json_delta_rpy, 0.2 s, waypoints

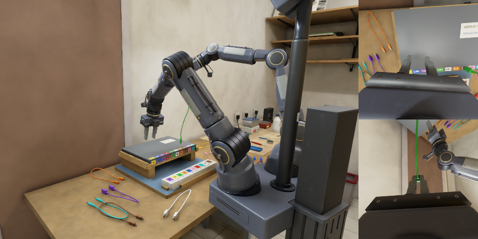R 545 122 513, 41 70 -58, -87 48 -4, 9. L 553 283 207, 26 3 -97, 10 -100 0, 36. Base. Camera -485 773 543, 82 -53 -21, -54 -84 2

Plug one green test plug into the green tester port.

{"right": {"position": {"x": 39.6, "y": 17.2, "z": 5.8}, "rotation": {"roll": 3.5, "pitch": -1.8, "yaw": -9.9}, "grip": 0.00}, "left": {"position": {"x": 0.2, "y": 0.1, "z": 0.1}}, "base": {"forward": 0.1, "left": 0.1, "turn_left": 0.0}}
